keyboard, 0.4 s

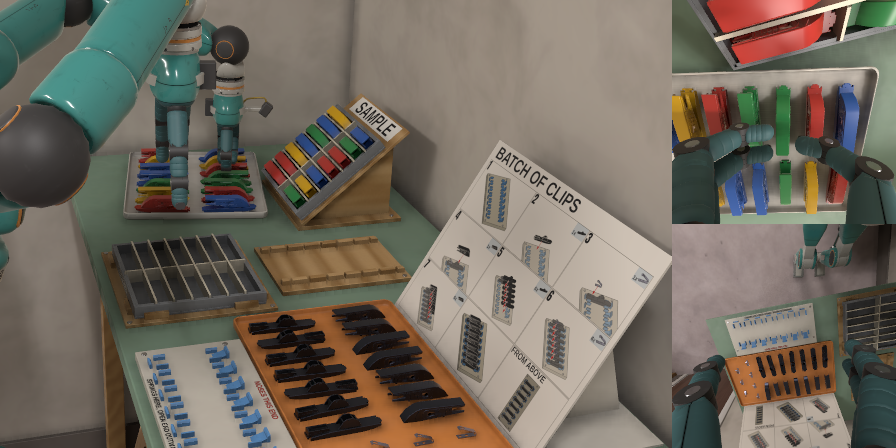R -166 432 1132, 0 100 0, -20 0 98, 126, tips 0 -75 146, 12 74 147, -12 74 147. L -172 687 1839, -1 100 0, 6 0 -100, 20, tips 0 20 130, 12 -18 130, -12 -18 130. Base. Camera 1545, 2 40 92, 100 -5 0

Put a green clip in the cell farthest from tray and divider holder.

L> a2 f6 q1
